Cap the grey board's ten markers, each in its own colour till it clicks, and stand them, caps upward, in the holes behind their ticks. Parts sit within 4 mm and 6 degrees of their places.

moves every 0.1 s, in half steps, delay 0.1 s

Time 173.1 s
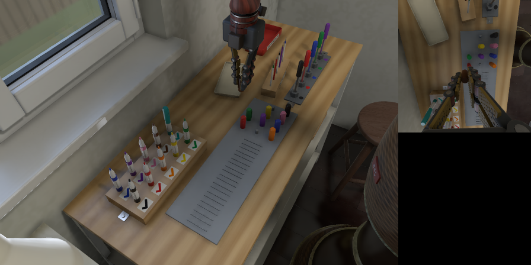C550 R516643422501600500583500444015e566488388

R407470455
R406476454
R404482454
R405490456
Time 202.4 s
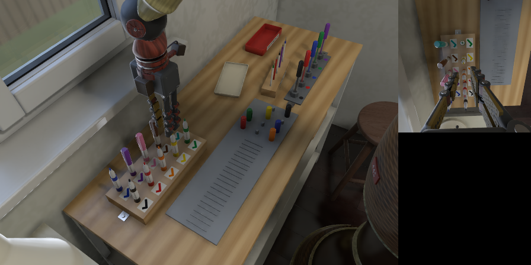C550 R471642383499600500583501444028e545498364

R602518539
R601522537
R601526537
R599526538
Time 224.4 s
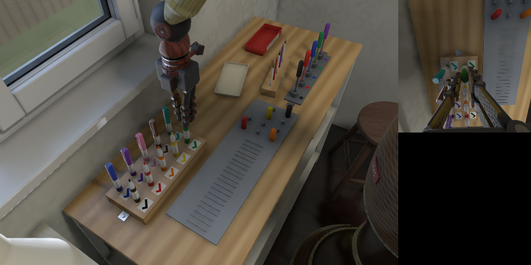C550 R478654398500600500583500444015e544505374

hold
hold
hold
hold
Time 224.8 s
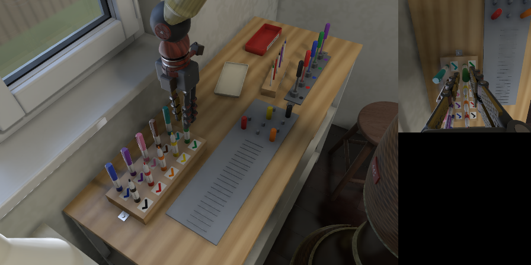C550 R478654398500600500583500444027e544505374

R503492501
R503468501
R505444502
R527442508
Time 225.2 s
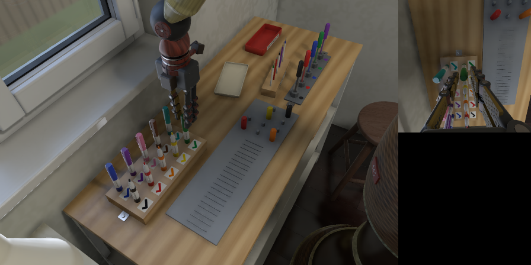C550 R478651398500600500583500444028e545504374

R555460516
R575480527
R587494534
R595506538
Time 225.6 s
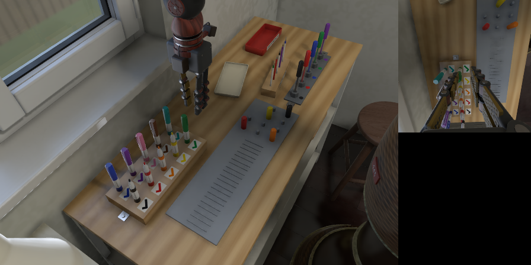C550 R490643403499600500583501444028e555493376

R599516538
R599526538
R595534539
R591542539
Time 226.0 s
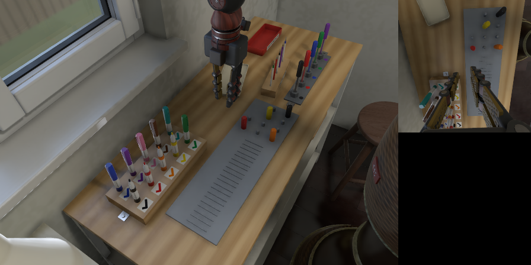C550 R511648412499600500583500444028e563491383

R588548538
R586552537
R581554537
R576556535
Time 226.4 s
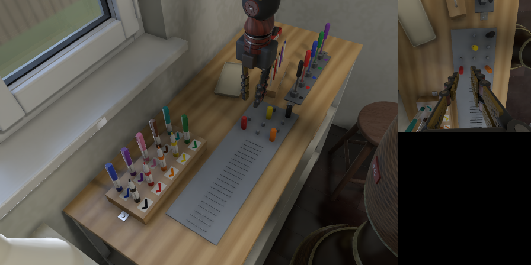C550 R528657419499600499583500444028e566495391

R567554530
R539532516
R512506503
R500496496
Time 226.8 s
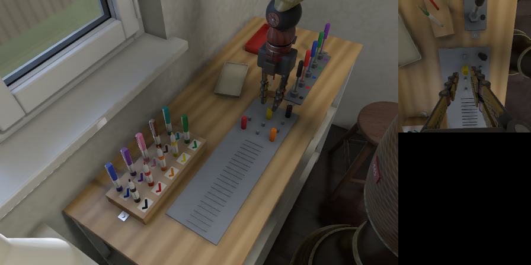C550 R541669426499600500583500444028e569501400

hold
hold
hold
hold
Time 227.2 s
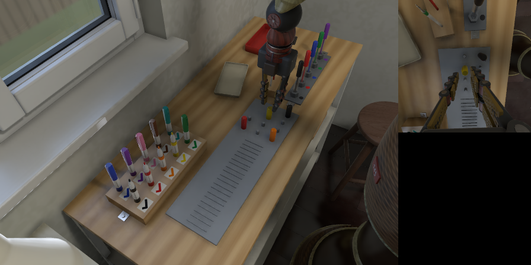C550 R541669426500600500583500444028e569502400

hold
R503510497
R503524497
R503534497
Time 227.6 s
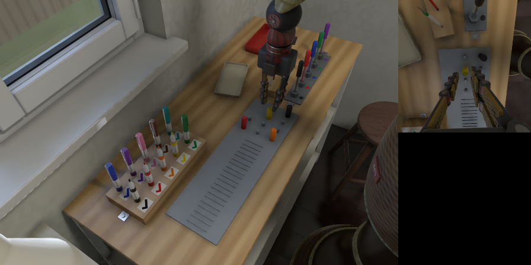C550 R541669426500600500583500444028e568502400

R502532499
R503524497
R501510497
R501502497
